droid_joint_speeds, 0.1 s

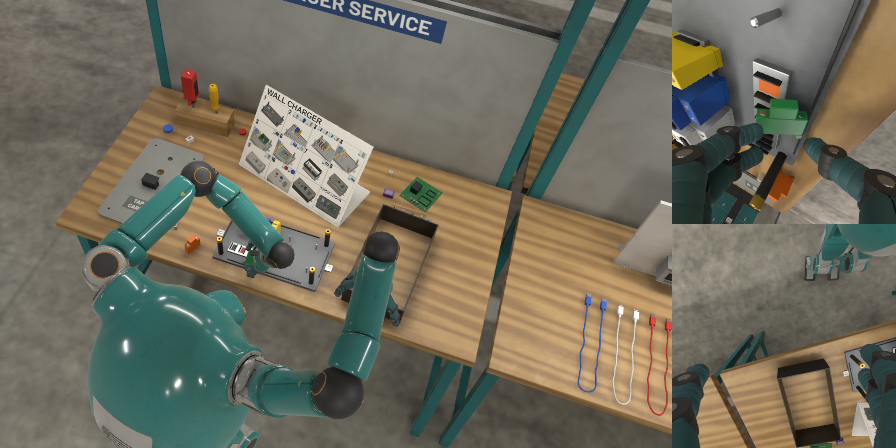R joints 25 146 4 105 -31 93 109, 285 -338 415, 0 0 -100, 0 100 0, 126, tips 0 -75 146, 12 74 147, -12 74 147. L joints 108 24 -106 99 -91 94 -59, 406 101 57, 16 59 -79, -86 -31 -41, 35, tips 0 27 145, 12 -26 146, -12 -25 146. Torso joints 480. Base. Camera -414 -576 1737, 52 26 -81, 54 -84 8

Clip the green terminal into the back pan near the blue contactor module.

[0.00, 0.00, 0.00, 0.00, 0.00, 0.00, 0.00, 0.00, 0.000, 0.000, 0.000, 0.000, 0.000, 0.000, 0.000, 0.000, 0.000, -0.03, -0.02, -0.02, -0.04, -0.03, -0.02, -0.02, 0.71, 0.000, 0.000, 0.000, 0.000, 0.000, 0.000, 0.000, 0.000, 0.000, 0.000, 0.000, 0.000, 0.00]
